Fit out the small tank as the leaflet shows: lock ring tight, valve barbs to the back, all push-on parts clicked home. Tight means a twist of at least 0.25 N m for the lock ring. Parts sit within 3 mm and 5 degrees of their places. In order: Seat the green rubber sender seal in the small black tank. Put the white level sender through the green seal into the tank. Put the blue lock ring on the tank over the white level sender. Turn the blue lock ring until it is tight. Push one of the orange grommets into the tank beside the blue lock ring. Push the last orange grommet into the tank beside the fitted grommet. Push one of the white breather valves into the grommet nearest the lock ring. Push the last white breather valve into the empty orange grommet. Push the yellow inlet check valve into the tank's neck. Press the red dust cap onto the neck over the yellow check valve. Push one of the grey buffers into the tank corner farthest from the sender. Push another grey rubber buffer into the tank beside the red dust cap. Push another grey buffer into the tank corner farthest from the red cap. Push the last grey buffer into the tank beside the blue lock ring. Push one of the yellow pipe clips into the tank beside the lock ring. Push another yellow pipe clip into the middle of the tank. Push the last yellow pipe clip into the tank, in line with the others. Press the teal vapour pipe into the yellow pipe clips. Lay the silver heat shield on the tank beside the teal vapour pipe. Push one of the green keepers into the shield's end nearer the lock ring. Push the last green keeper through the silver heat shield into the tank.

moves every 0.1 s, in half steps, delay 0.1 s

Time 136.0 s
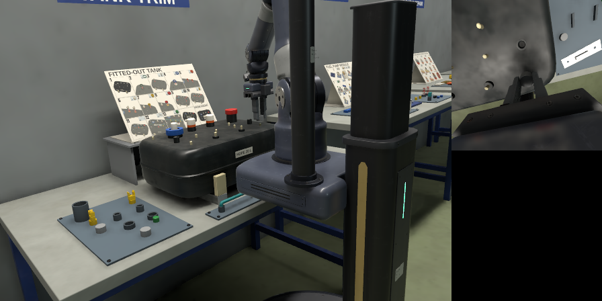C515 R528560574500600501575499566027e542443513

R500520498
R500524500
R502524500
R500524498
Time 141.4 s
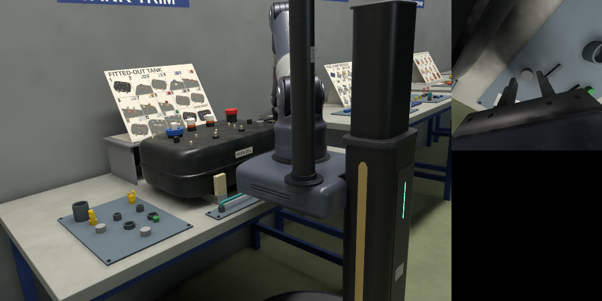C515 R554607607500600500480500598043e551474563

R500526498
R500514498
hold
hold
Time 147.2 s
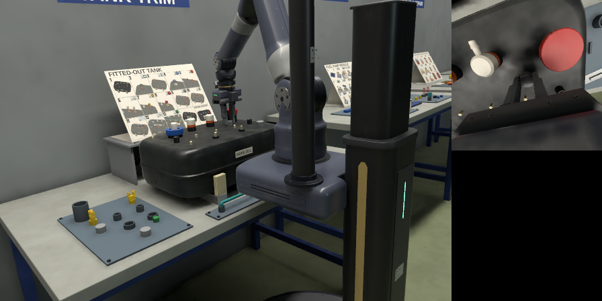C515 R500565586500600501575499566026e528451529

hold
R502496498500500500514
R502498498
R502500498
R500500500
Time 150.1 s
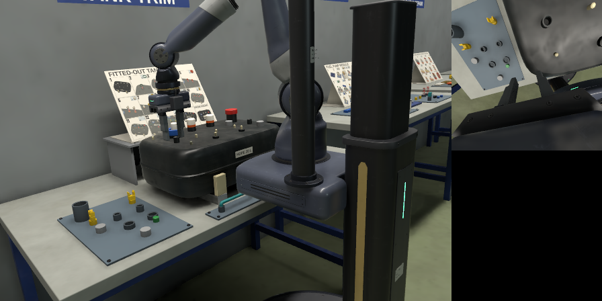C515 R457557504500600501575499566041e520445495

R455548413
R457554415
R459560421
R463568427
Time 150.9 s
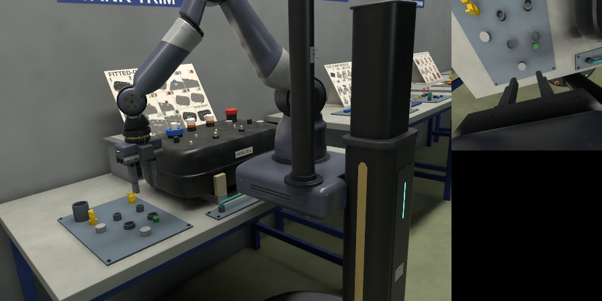C515 R438584468500600501575500566041e492461479

R496572490
R500546498
R500522502
R500506502
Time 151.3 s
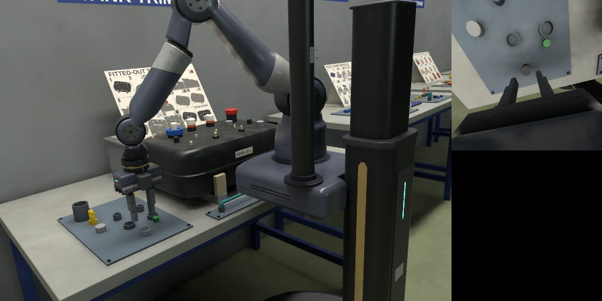C515 R437600465500600501575500566041e482470475

hold
hold
hold
R502512500
R502524502
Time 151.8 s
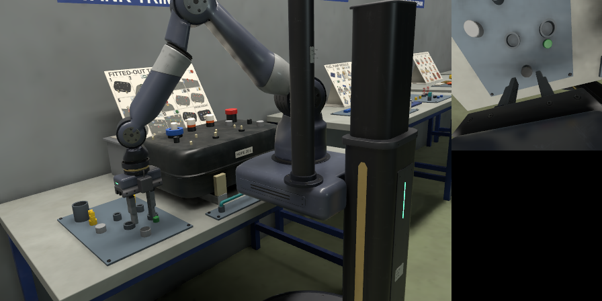C515 R437601465499600500575500566041e482471475

R502532502
R500534502
R500532500
R502524500
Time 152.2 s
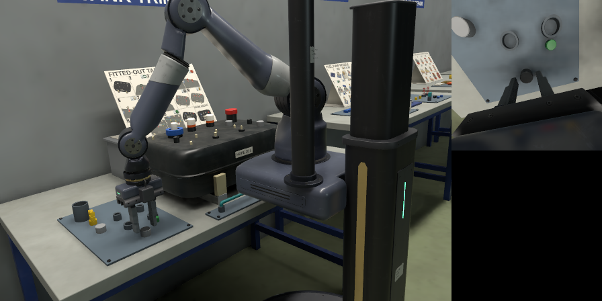C515 R437609465499600500575500566041e478475475

R502514500
hold
hold
R502498502498500500460
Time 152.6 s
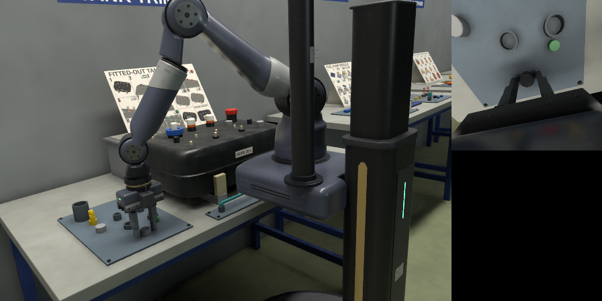C515 R437611465499600500575500566041e476478474

hold
hold
hold
hold
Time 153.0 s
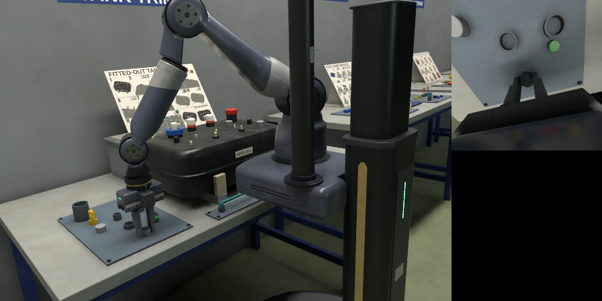C515 R437611465499600500575501566025e476478474

hold
R502480500
R502458500
R502430502
R504410506
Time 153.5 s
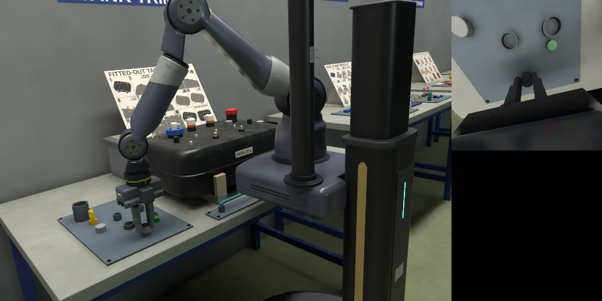C515 R437607465499600500575501566024e478475475

R508396516
R514394524
R521396536
R527402546
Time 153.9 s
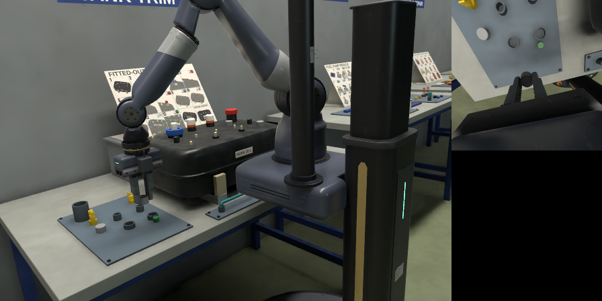C515 R438586468499600499575501566024e491461479

R531412556
R537422567
R543432577
R547440583
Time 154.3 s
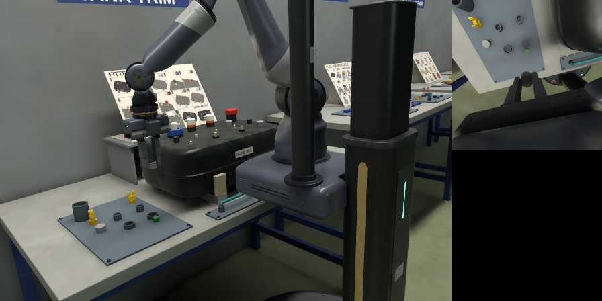C515 R445567480499600499575501566024e507450487

R547452587
R549462591
R553472595
R553480597
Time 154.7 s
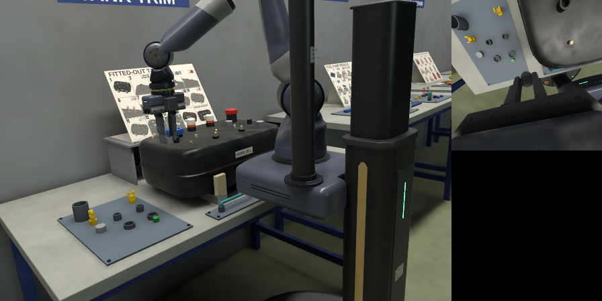C515 R455556498499600499575501566024e522444494

R549498591
R545516579
R529530554
R512536522
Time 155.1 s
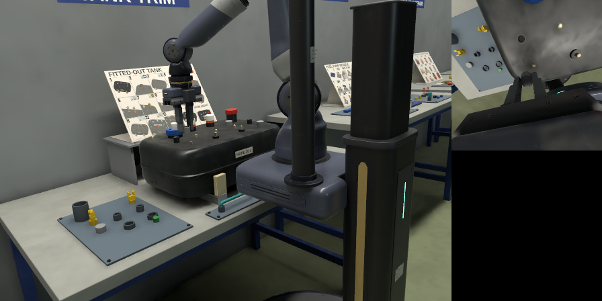C515 R466555517499600499575501566024e529443498

R502526506
R500508502502500500500
hold
hold
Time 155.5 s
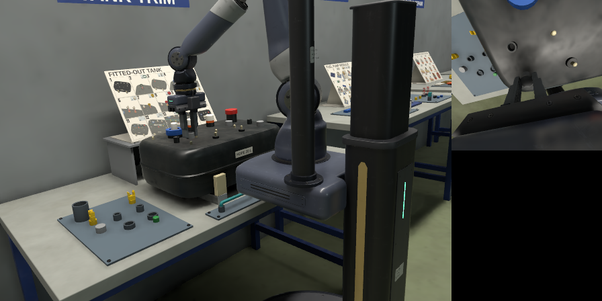C515 R467560520500600500575500566024e526443500

R502510500
R502520500
R502524502
R502524502
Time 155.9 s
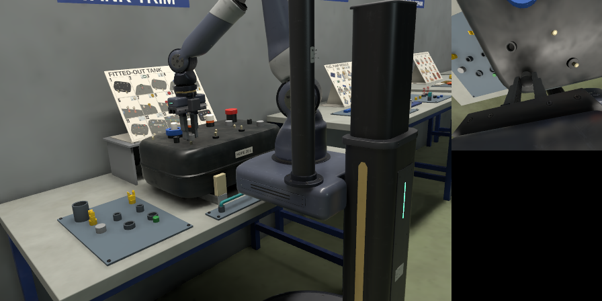C515 R467562520500600501575500566024e524444500

R502524500
R502520500
hold
hold
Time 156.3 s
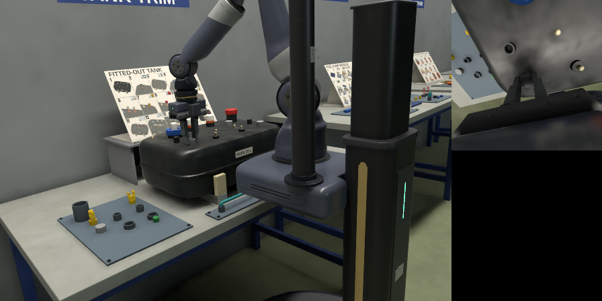C515 R467565520499600501575500566026e522445501

R502506500
R502496500
R502494500
hold
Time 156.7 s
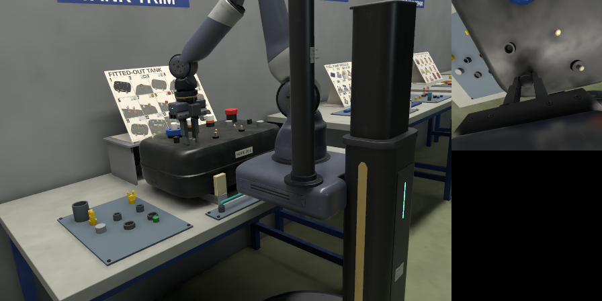C515 R467565520499600501575500566027e522445501

hold
R502496500500500500513
R502498500
R502500500
hold
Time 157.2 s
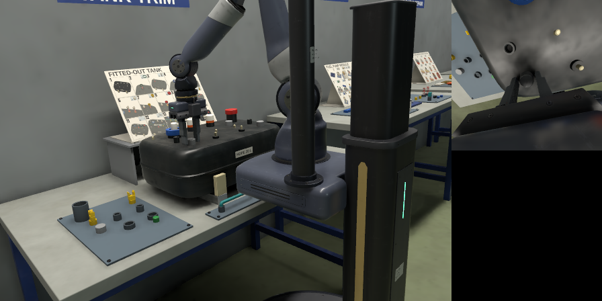C515 R467565520499600501575500566040e522445501

R500496500
R502490500
R502478500
R500462500
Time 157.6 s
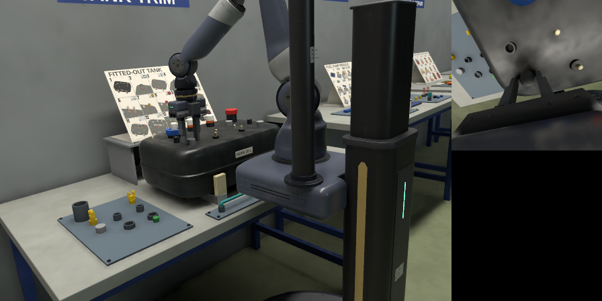C515 R467564520499600501575500566040e523444501

R484444488
R466436474500500500503
R441458457
R421484445
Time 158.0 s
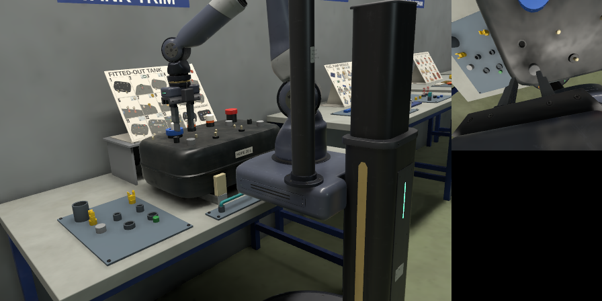C515 R464554518499600501575500566042e528443498

R415508439
R413520437
R415526437
R415530439
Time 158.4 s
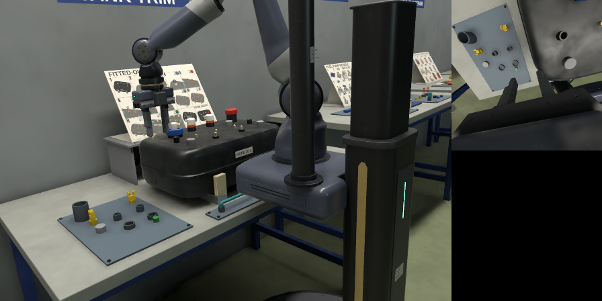C515 R443554503500600501575500566043e515447496

R417536441
R419540441
R423546443
R425554445
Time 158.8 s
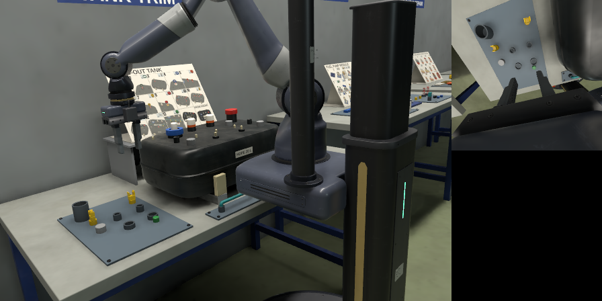C515 R427561492500600501575499566043e498455492

R429564451
R437572455
R447582461
R456592467
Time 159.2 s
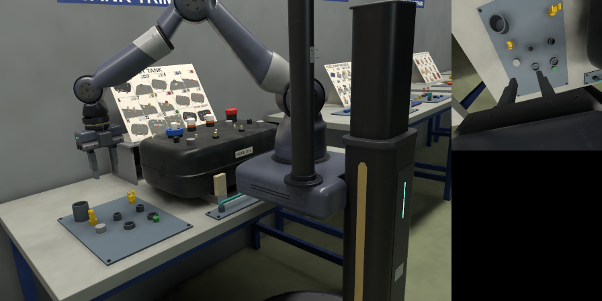C515 R410576479500600501575500566043e482468486

R470596480
R482592488
R494572494
R500548500
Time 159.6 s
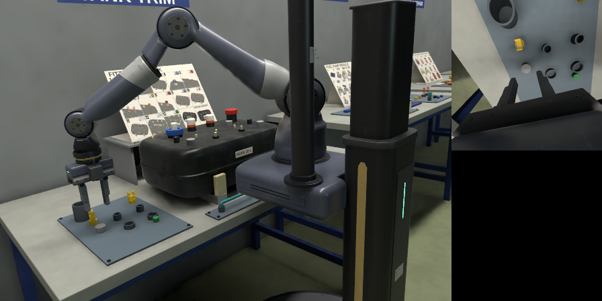C515 R404594475500600501575500566043e471483483

R502524502
hold
hold
hold
hold
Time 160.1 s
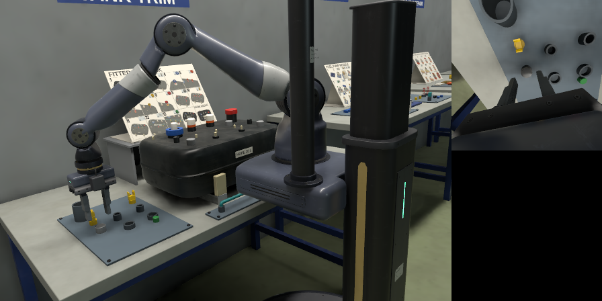C515 R404601475499600500575500566043e468487482

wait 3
R502510502
R502522502
R502532500
R502534500
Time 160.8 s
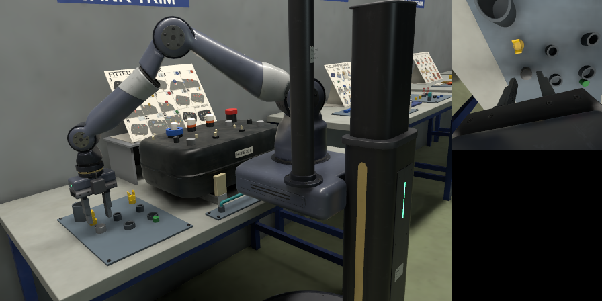C515 R404605475499600500575500566043e468489482

R502532500
R502524500
R502512500
hold
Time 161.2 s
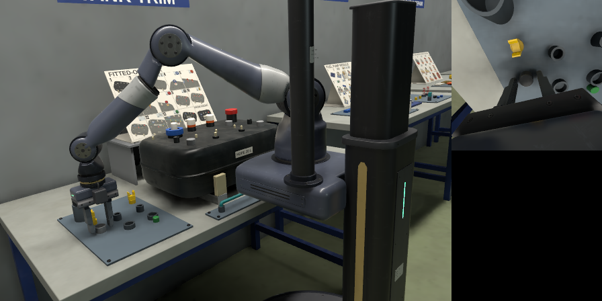C515 R404611475500600500575500566043e465493482

R500498500
R502498500500500500460
R502498500500500500460
R502498500500500500460
R500498500500500500467
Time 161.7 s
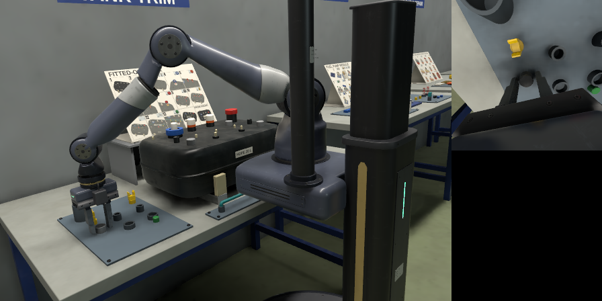C515 R404611475500600500575500566038e465494482

hold
R502498502
hold
hold
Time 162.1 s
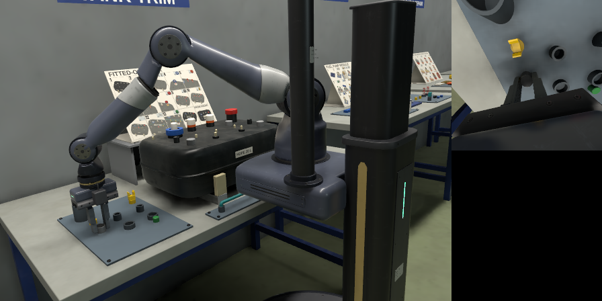C515 R404611475500600500575500566024e465494482

hold
R502482500
R502460500
R502434502
R504416506
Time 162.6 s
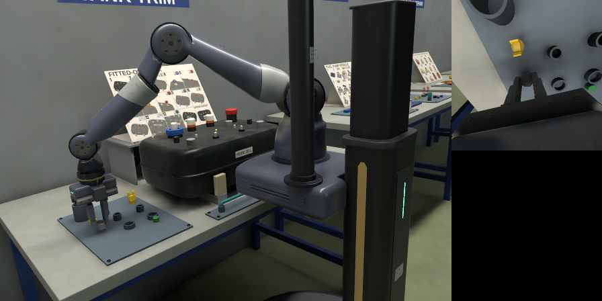C515 R404607475499600500575500566024e466491482

R508402516
R510398526
R515400536
R519408546
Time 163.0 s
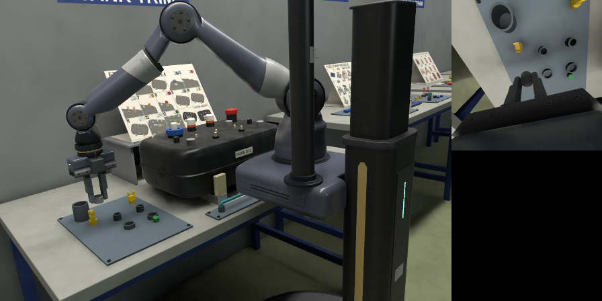C515 R405588478499600500575500566024e474479485

R525416558
R529420568
R531430576
R531438580
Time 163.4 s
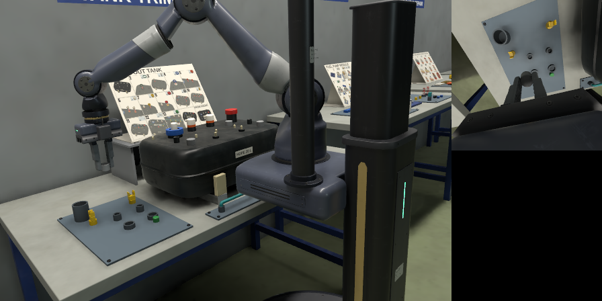C515 R410569490499600500575500566024e483467491

R535446586
R535452590
R537460591
R537464593
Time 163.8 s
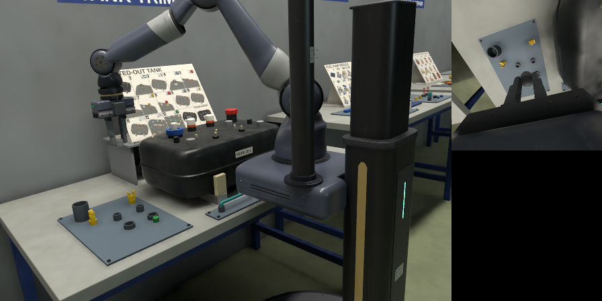C515 R417557509499600500575500566024e492460499

R539468595
R539474593
R539482597
R539494595
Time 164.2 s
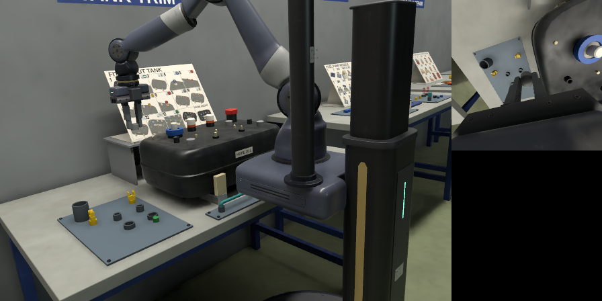C515 R424551526499600500575500566024e499456507

R535520584
R527542564
R517548538
R506536514
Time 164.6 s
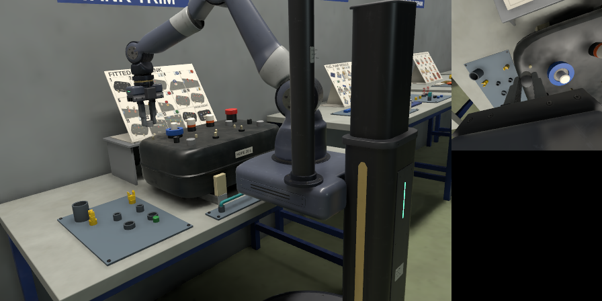C515 R432553545500600500575500566024e500457514

R502520500
R502506498
hold
hold
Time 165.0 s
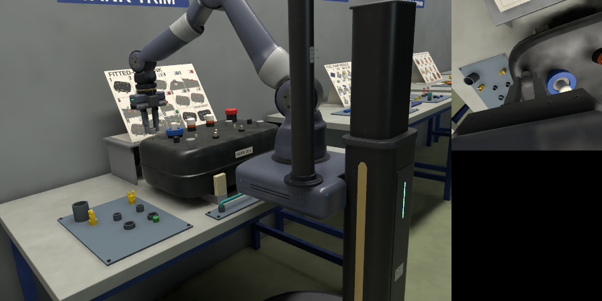C515 R433560548500600501575500566025e499458516

R502508500
R504520500
R504524498
R502522500
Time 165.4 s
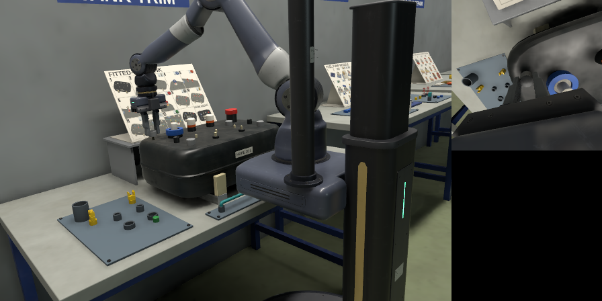C515 R433562548500600501575500566027e498459516

R502524500
R502520500
R502516500
R502514500
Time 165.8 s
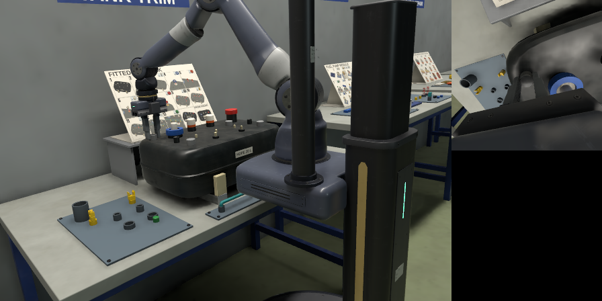C515 R433565548500600501575500566027e496460517

R502504500
R502494500
R502492500
hold
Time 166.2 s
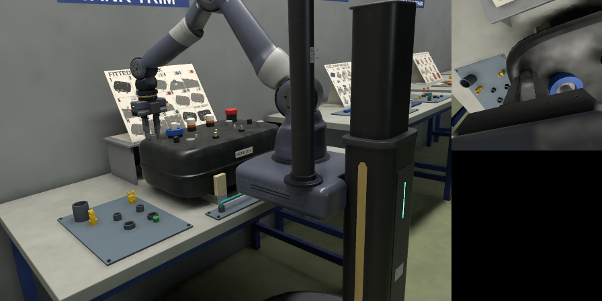C515 R433565548500600501575500566027e497460517

hold
R502494500500500500513
R502498500
hold
R502500500
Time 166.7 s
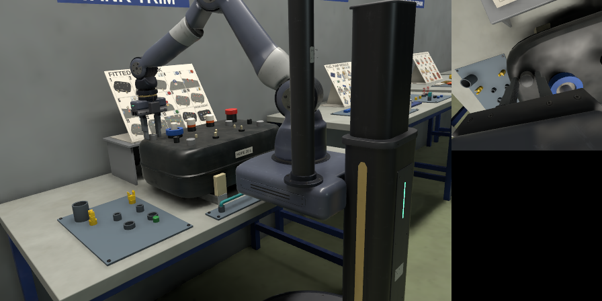C515 R433565548500600501575500566040e497460517

R502496500
R502492500
R502478500
R502464500500504500500
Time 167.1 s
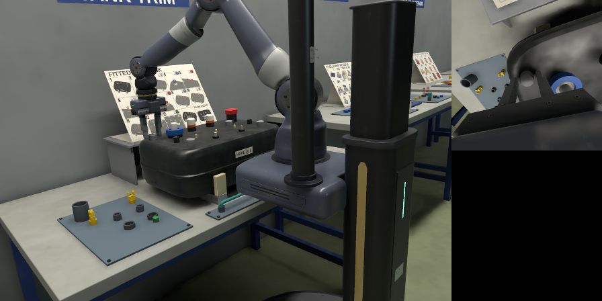C515 R433564548500600501575500566040e497460516

R500456496500516500500
R496456490500528502500
R488468478500536502500
R480480468500538500500
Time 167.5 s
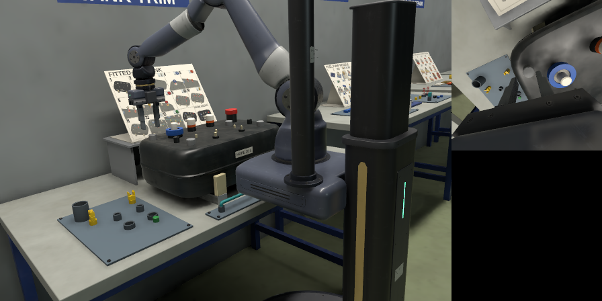C515 R432555547499600501584500554040e500457515

R475494464500536500500
R475502462500536500497
R475510464498536500497
R476514466498536500500
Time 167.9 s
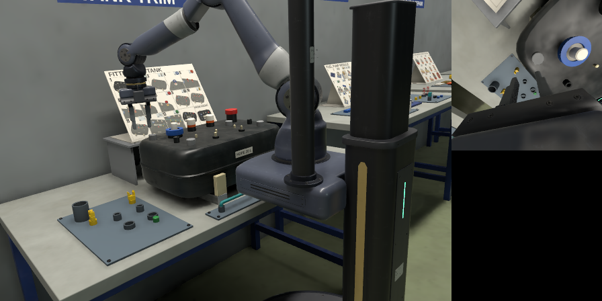C515 R426554539499600501596500529037e498458511

R478518466500538500500
R480520468500538502500
R480526470500536502500
R482528474500536500500
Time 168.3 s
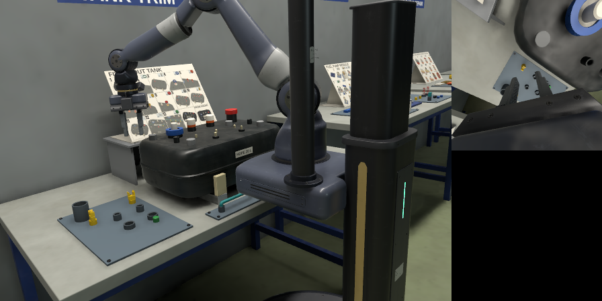C515 R421559532499600501600501501037e493461509

R484534474500538500500
R486536476500536502500
R488538480500536502500
R490538482500536500500
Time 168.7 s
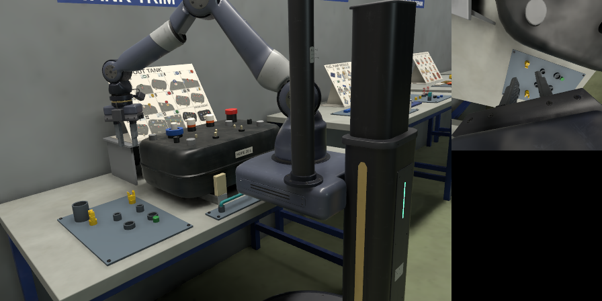C515 R416567526499600501596501474037e488464508

R492542486500538500500
R494542488500538502500
R494542490500536502500
R496542490500536500500
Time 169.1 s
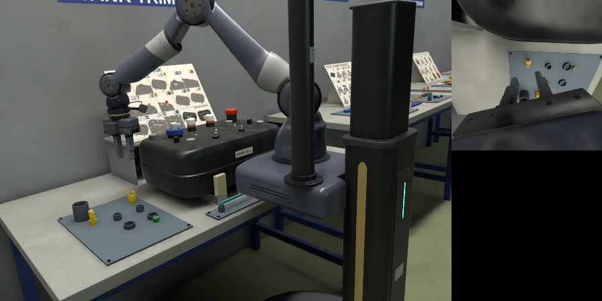C515 R414576523499600501585501447037e483469507

R496544492500536500500
R498544494500536502500
R500542496500536502500
R502544498500536500500
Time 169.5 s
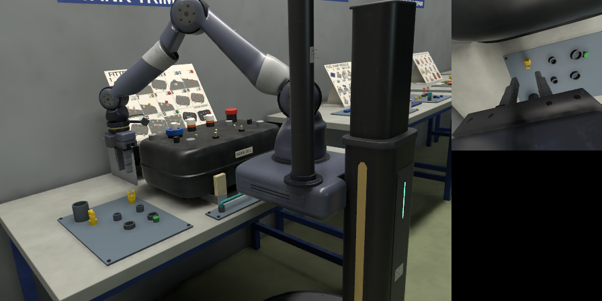C515 R413586522499600501568501426037e479474507

R500544498500536500500
R500544498500534502500
R502540500500526502500
R502534500500512500500
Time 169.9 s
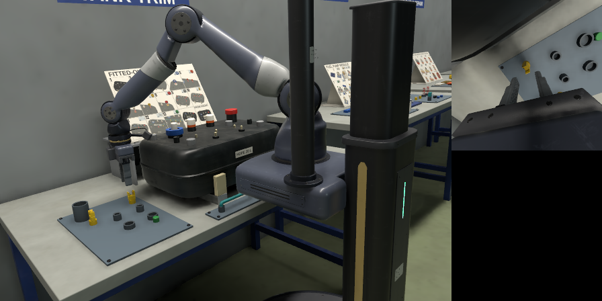C515 R413596521499600501546501411037e474479507

R502520500500504500500
hold
hold
R506498502500488500500
